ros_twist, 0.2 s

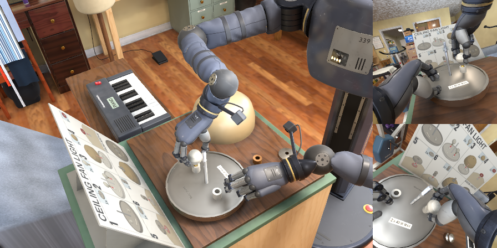R 601 -183 94, 0 0 -100, 93 -36 0, 33, tips 15 21 124, 24 69 126, 6 69 125, -10 43 56, -22 42 51. L 589 -58 60, 31 -60 -74, -83 21 -52, 19, tips 15 -30 124, 24 -64 125, 6 -64 125, -10 -40 66, -22 -39 59. Camera 1018 266 778, -49 -55 -67, -68 73 -9

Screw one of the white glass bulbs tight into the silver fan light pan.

right_twist: {linear: {x: 0.002, y: -0.002, z: 0.002}, angular: {x: 0.00, y: 0.00, z: -1.70}}
right_gripper: {position: 0.018}
right_thumb: {thumb_x: 0.000, thumb_y: 0.000, thumb_z: 0.000}
right_index: {index_x: 0.000, index_y: 0.000, index_z: 0.000}
right_middle: {middle_x: 0.000, middle_y: 0.000, middle_z: 0.000}
right_ring: {ring_x: 0.000, ring_y: 0.000, ring_z: 0.000}
right_little: {little_x: 0.000, little_y: 0.000, little_z: 0.000}
left_twist: {linear: {x: 0.000, y: 0.001, z: 0.000}, angular: {x: 0.00, y: 0.00, z: 0.00}}
left_gripper: {position: 0.041}
left_thumb: {thumb_x: 0.000, thumb_y: 0.000, thumb_z: 0.000}
left_index: {index_x: 0.000, index_y: 0.000, index_z: 0.000}
left_middle: {middle_x: 0.000, middle_y: 0.000, middle_z: 0.000}
left_ring: {ring_x: 0.000, ring_y: 0.000, ring_z: 0.000}
left_little: {little_x: 0.000, little_y: 0.000, little_z: 0.000}
